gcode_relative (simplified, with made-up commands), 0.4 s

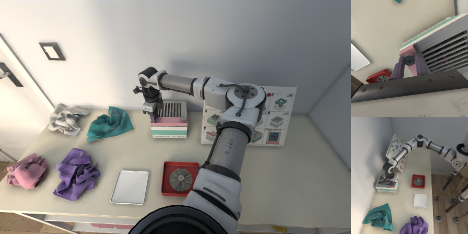R 775 123 134, 0 0 -100, 97 -25 0, 27. Base. Head 2 46. Camera 251 3 682, 70 3 -72, 4 -100 0

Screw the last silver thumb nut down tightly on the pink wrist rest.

G91 G1 X0.0 Y0.0 Z-0.1 A-0.1 B0.0 C-0.8 S37.8
